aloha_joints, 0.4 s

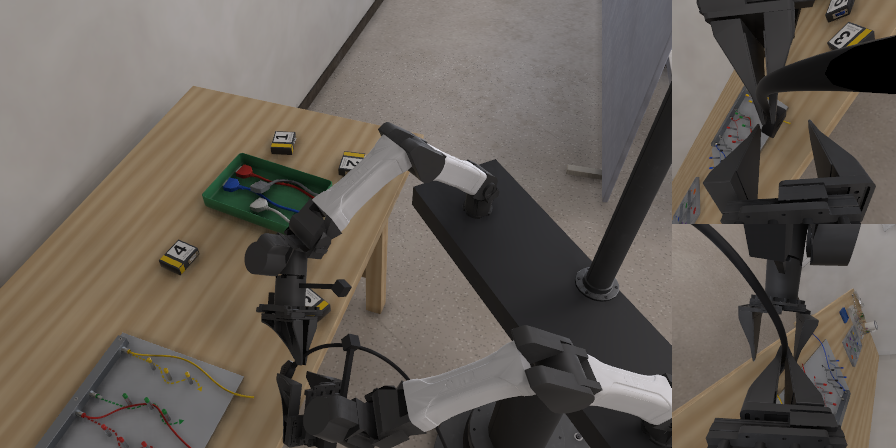R joints 13 48 64 26 53 100, 606 -29 174, 38 71 -59, 81 5 59, 6. L joints 18 57 63 9 52 111, 624 -23 130, 40 -77 -50, -82 -4 -58, 64. Camera 724 499 1096, -24 -64 -73, -92 39 -4
[0.309, 0.992, 1.103, 0.165, 0.914, 1.946, 0.85, 0.233, 0.830, 1.118, 0.452, 0.919, 1.743, 0.07]

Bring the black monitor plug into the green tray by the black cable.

[0.277, 0.900, 1.215, 0.170, 0.880, 1.915, 0.85, 0.091, 0.755, 1.225, 0.568, 0.938, 1.470, 0.00]
